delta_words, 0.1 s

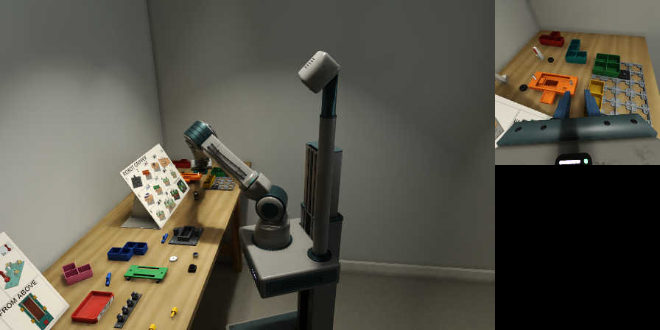R -272 666 1696, -15 61 78, 98 1 18, 26. Base. Camera 771, -1 35 93, 100 2 0

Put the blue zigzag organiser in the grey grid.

R left 22 up 8 near 48 tipnear 1 ccw 6 B500500500
